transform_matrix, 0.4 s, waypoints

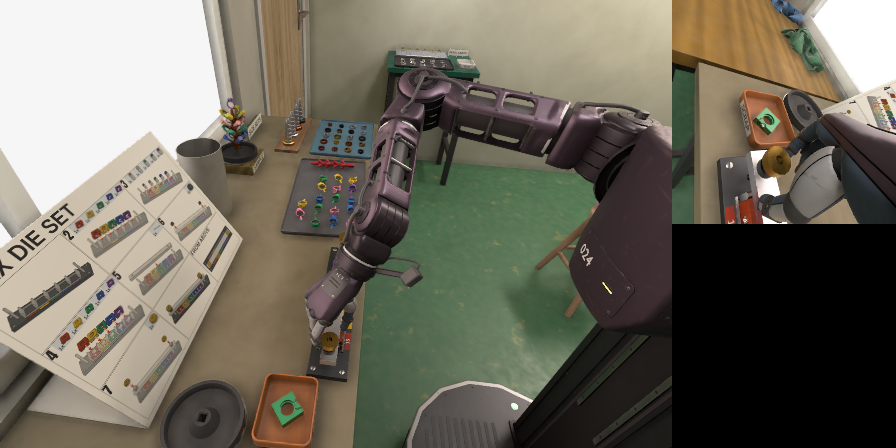R 474 39 72, 0 0 -100, 70 71 0, 25, tips 13 15 104, 12 67 105, 5 36 61, -8 34 54, -18 33 49. Camera 444 370 568, 7 -77 -63, -99 -12 3
matrix: -0.712 0.702 -0.002 0.474 0.702 0.712 0.001 0.039 0.002 0.000 -1.000 0.072; gripper: 0.025; thumb: 0.013 0.015 0.104; index: 0.012 0.067 0.105; middle: 0.005 0.036 0.061; ring: -0.008 0.034 0.054; little: -0.018 0.033 0.049

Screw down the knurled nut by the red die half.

matrix: -0.713 0.701 0.001 0.461 0.701 0.713 -0.005 0.019 -0.004 -0.003 -1.000 0.072; gripper: 0.022; index: 0.013 0.063 0.105; middle: 0.005 0.037 0.062; ring: -0.008 0.034 0.055; little: -0.017 0.033 0.049
